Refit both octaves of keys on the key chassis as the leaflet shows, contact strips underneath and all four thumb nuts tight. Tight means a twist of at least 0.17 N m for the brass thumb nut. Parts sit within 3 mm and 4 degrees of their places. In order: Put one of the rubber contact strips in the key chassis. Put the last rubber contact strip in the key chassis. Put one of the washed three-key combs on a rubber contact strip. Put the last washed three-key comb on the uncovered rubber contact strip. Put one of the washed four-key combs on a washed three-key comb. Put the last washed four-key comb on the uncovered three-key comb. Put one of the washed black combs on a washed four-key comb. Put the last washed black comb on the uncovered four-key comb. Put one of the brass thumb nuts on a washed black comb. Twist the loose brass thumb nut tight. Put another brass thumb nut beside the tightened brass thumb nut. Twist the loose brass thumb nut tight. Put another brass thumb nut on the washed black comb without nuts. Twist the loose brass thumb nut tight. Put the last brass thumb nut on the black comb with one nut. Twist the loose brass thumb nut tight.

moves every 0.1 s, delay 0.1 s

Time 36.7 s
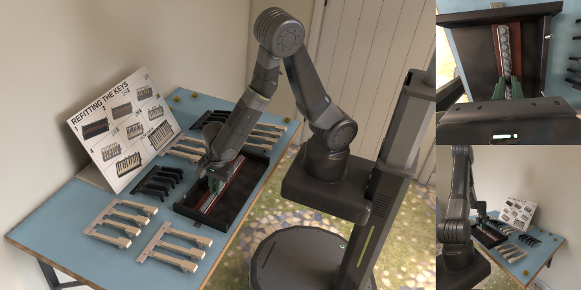C540 R494749487498600497411500546013e533606487

R501501502502500499500
R501501502502500499500
R501501502502500499500
hold
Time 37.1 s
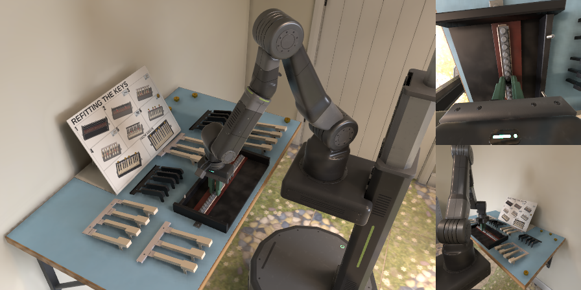C540 R494749487500600499411500545013e533606487

hold
R501500502500500500514
R501500502500500500509
hold
hold
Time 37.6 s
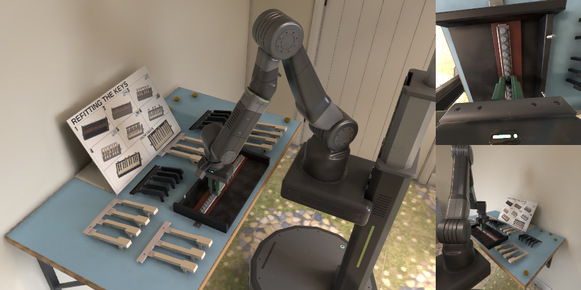C540 R494749487500600500411500545020e533607486

hold
R501500500
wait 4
R501492501
R501483501
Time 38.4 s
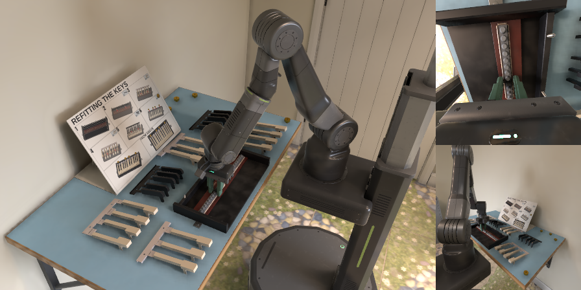C540 R494750487500600500411500546022e532607486

R501471500
R499463498500502500500
R493465487500510499500
R485474474500520498510
